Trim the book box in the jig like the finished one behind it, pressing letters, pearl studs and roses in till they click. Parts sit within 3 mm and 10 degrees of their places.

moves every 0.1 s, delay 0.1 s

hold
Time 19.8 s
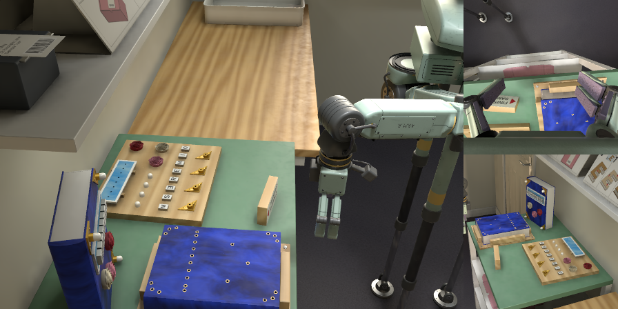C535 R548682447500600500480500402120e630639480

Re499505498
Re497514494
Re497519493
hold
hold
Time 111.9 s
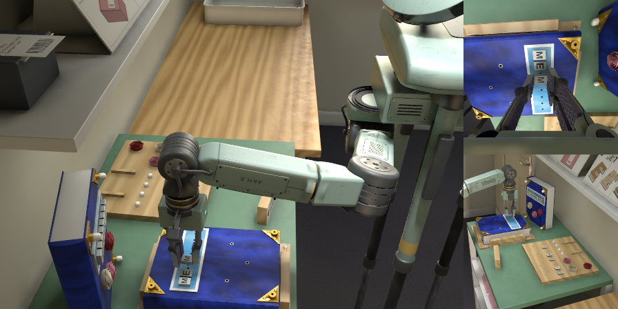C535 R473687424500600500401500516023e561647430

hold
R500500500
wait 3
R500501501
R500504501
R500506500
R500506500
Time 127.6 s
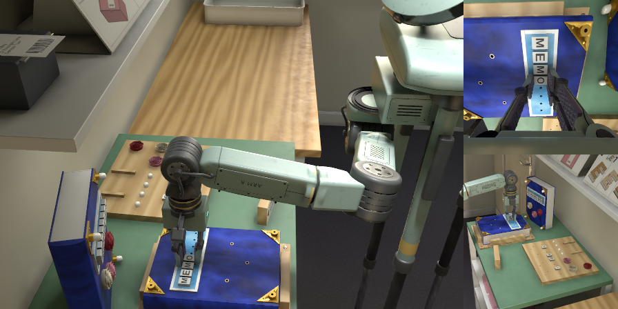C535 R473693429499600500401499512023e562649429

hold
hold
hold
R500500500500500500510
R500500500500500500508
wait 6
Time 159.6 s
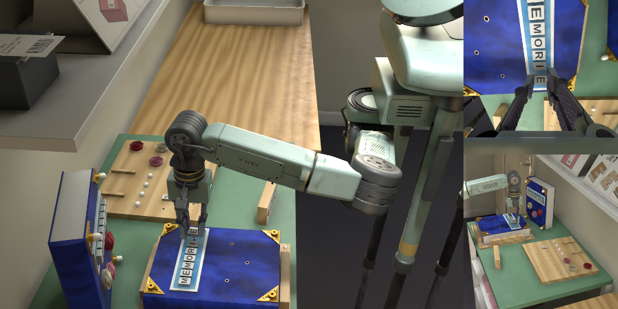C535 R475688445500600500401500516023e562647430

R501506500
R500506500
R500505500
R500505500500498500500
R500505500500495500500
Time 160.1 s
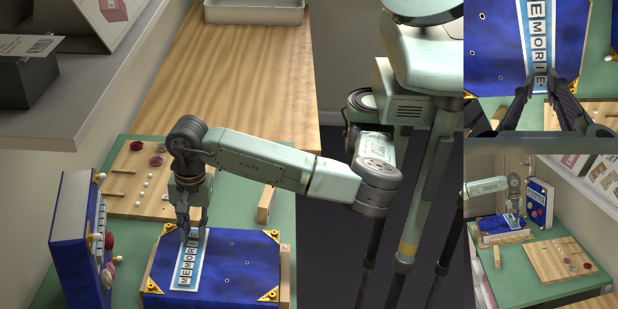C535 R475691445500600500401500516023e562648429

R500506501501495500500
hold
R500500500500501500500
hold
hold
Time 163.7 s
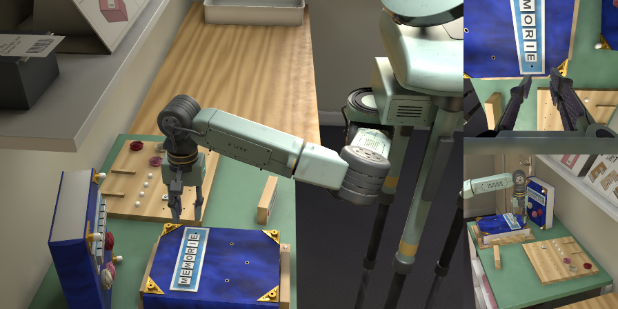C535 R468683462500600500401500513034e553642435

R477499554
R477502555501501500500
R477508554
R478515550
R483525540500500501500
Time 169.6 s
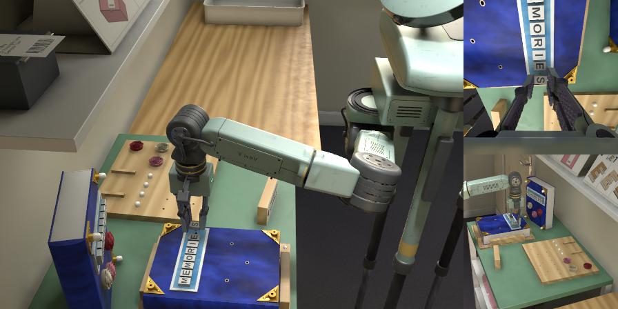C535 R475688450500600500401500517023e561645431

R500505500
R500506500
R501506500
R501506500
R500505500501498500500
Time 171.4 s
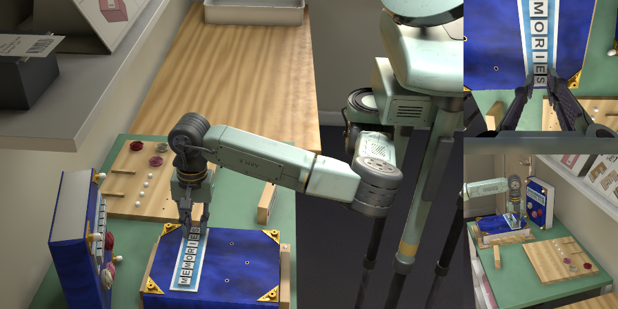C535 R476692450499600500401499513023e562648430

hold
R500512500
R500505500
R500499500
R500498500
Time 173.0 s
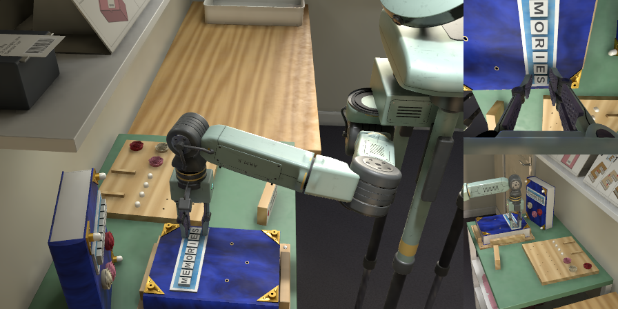C535 R475689450500600500401500513031e561645431

R477484537
R470492548
R467496552
R466499554
R466500554500500501500
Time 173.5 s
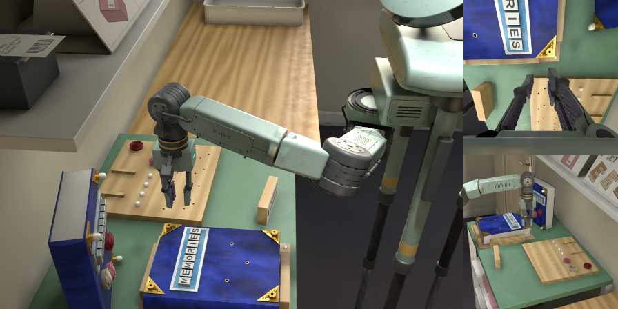C535 R462683471501600500401501513026e541640441

R467501553
R467501552500501501500
R467507552
R469515550
R476526538
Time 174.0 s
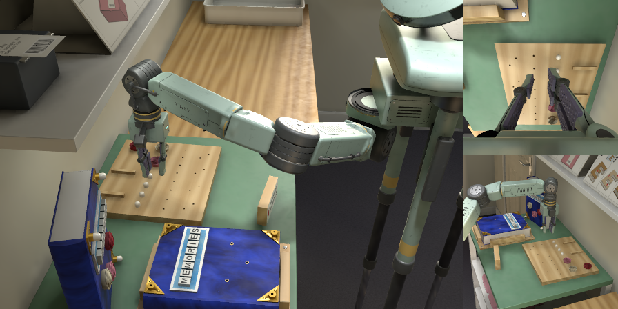C535 R443686502501600500401501514026e520641459

R484533525e481519513
R491531513
R496523505
R499513502
R500508500
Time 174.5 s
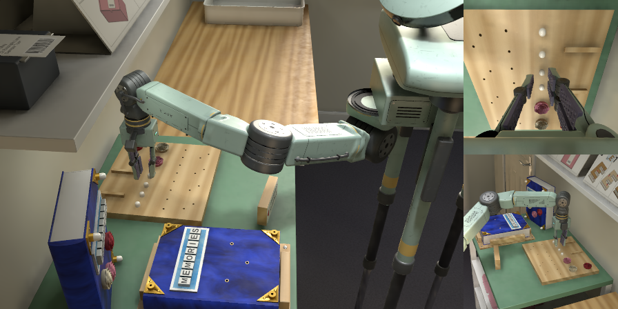C535 R438699510500600500401500514026e514648463

R500504500
R500502500
hold
hold
hold
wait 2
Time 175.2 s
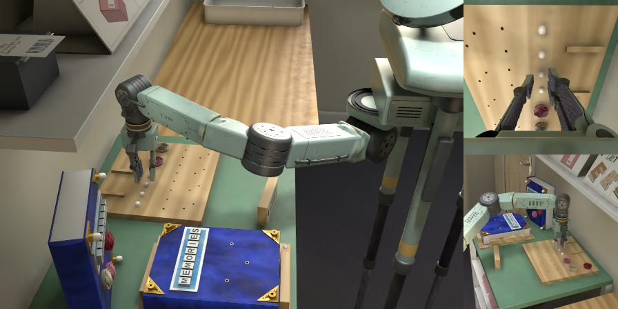C535 R438701510500600500401500514026e514648462

R499507499
R498514499
R499515499
R500511500
R500506500
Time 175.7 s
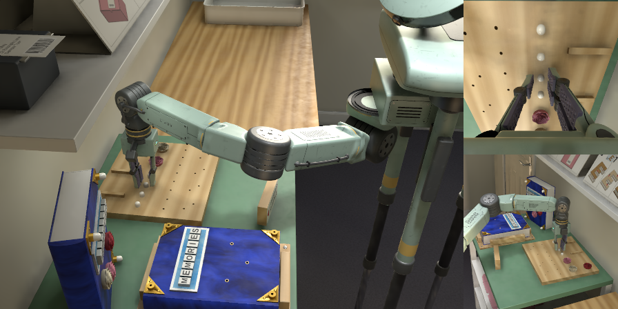C535 R438706510500600500401500514026e514651462

hold
R500501500
R500500500500500500474
hold
R500500500
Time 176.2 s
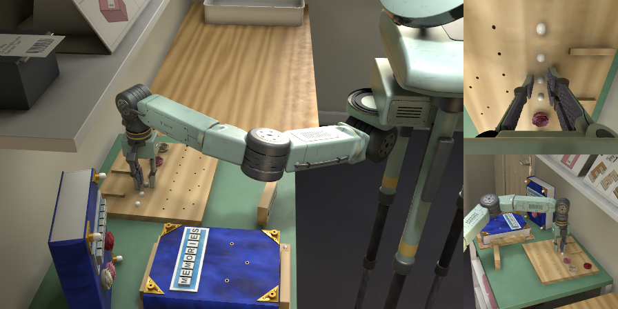C535 R438707510500600500401500514019e514651462

hold
hold
hold
hold
hold
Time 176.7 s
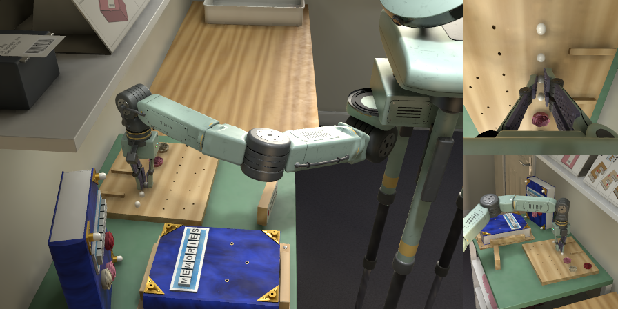C535 R438707510500600500401500514011e514651462

hold
hold
R500489500
R500477499
R501461498
R503451494
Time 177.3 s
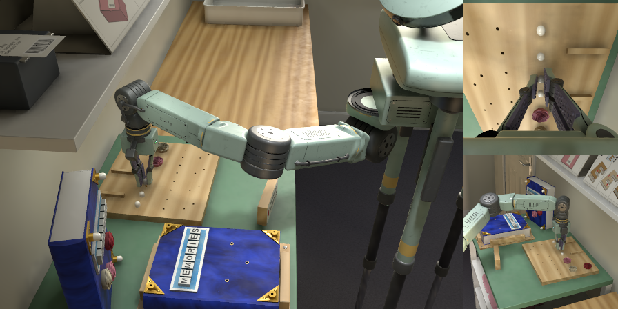C535 R438700509500600500401500514011e515647463

R508450482
R513459469
R517473458
R519484451
R521494448
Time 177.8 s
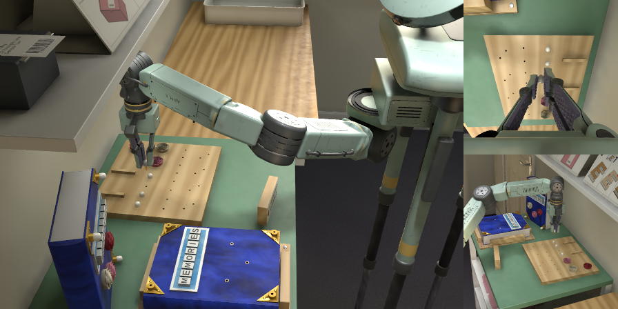C535 R444679495500600500401500514011e525638455

R521498447
R521501448e528505474
R521502449e528506476
R520505451e527507478
R517508457
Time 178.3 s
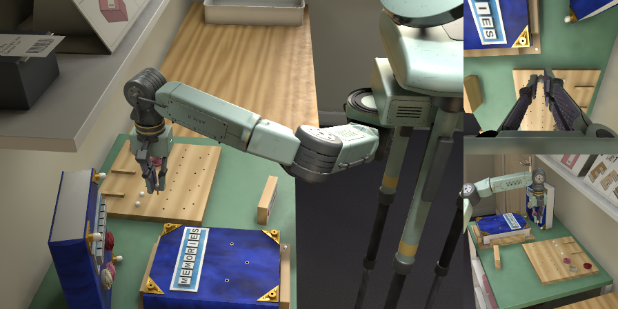C535 R456679465500600501401500514011e540640442

R512511469
R508512481
R504510491
R501506496
R500503499
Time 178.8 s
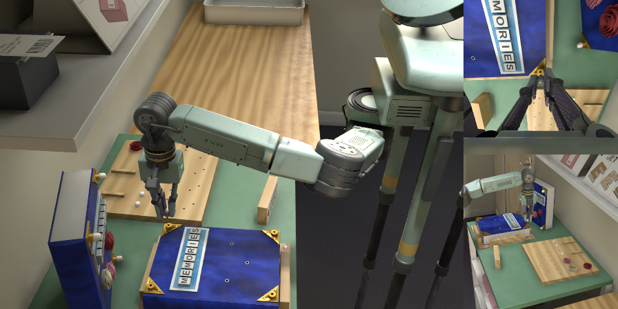C535 R460684455500600500401500514011e546643438

hold
hold
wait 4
R500502501
R500504501
R500505501
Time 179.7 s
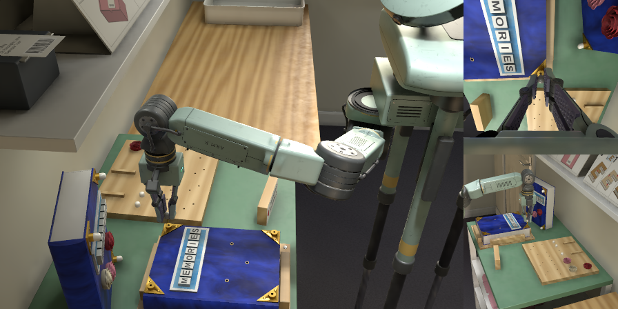C535 R460685455500600500401500514011e546644437

R500504500
R501505500
R501505500
R500505500
R500505500
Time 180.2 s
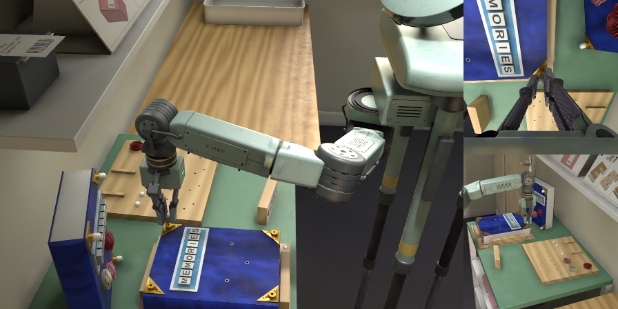C535 R460688455500600500401500514011e546645437

R500505500
R500505500
R500505500
R500506500
R500505501
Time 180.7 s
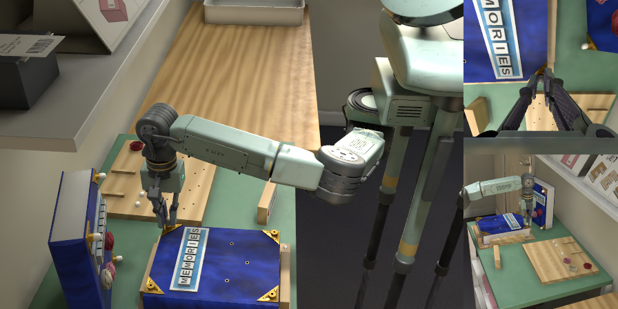C535 R460690455500600500401500514011e546646436

hold
R500500500
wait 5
R500505501
R500510501
R500512501
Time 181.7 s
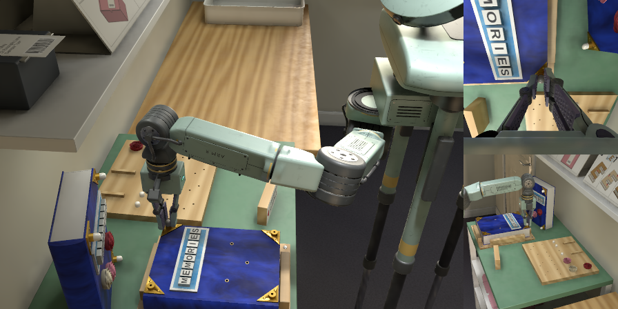C535 R460691455499600500401499514011e547646436

R500514501
R500514501
R500513501
R500507501
R500500501
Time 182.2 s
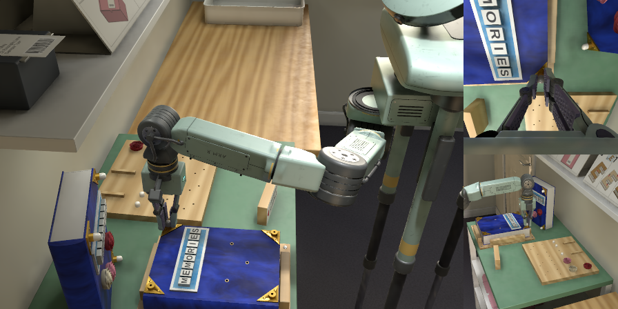C535 R460691455499600500401499514011e547646436

R500499501
hold
hold
R500499501500500500512
hold
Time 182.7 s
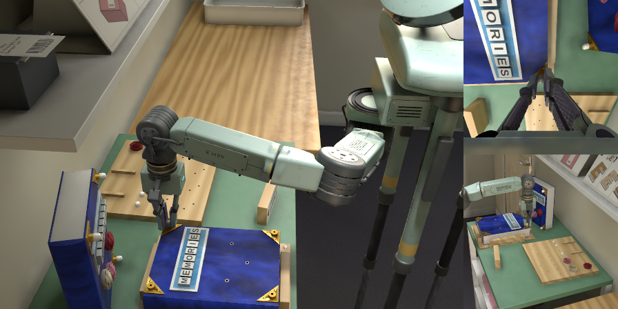C535 R460691455500600500401500514012e547646436

hold
hold
R500500500
hold
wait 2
R500490500
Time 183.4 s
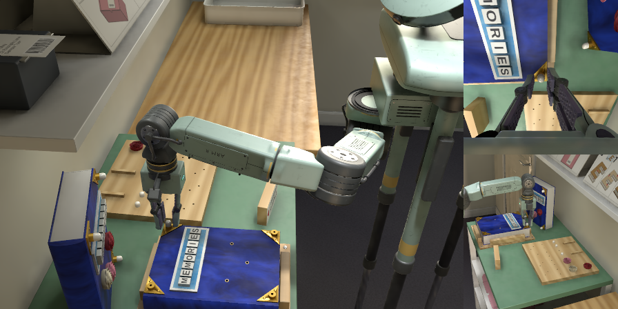C535 R460691455500600500401500514023e546646436

R497480504500500500503
R486481520
R474489536
R467496546
R465500548
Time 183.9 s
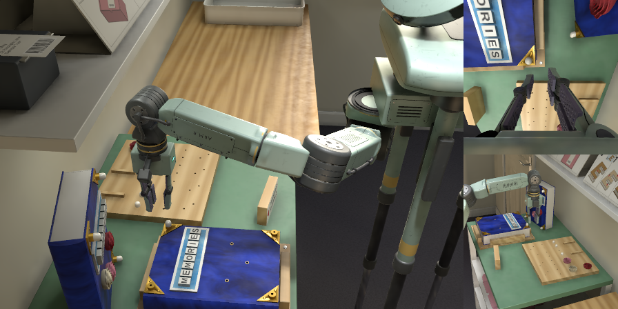C535 R449684471501600500401501514026e535642445

R467507546
R468515545
R475526535
R482533524
R490531512
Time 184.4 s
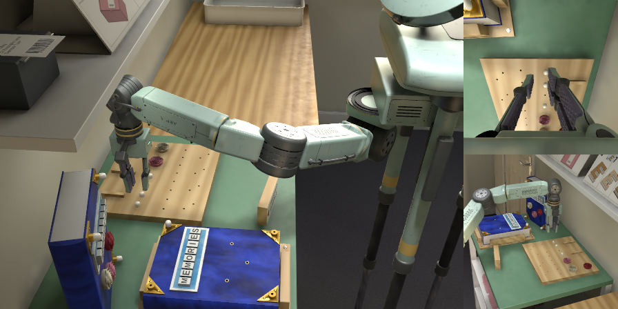C535 R436693489501600500401501514026e519646457

R496523505
R499515502
R500508500
hold
R500501500
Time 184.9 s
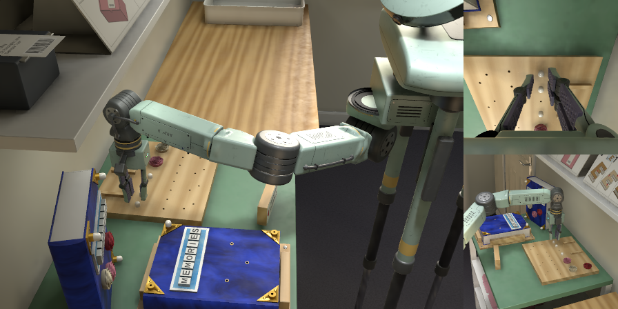C535 R435701490500600500401500514026e518650457

hold
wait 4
R500507499
R500513498
R500515498
R500511500
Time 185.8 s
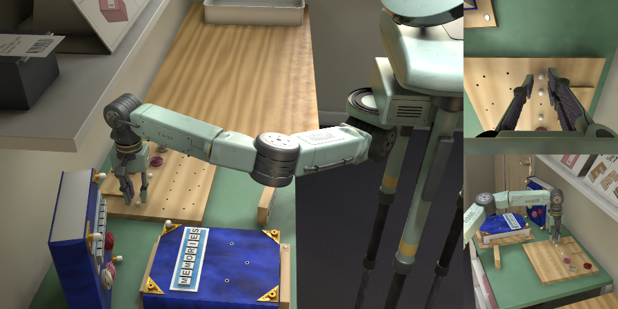C535 R435704490500600500401500514026e518651456

R500507501
hold
hold
R500500500500500500474
hold
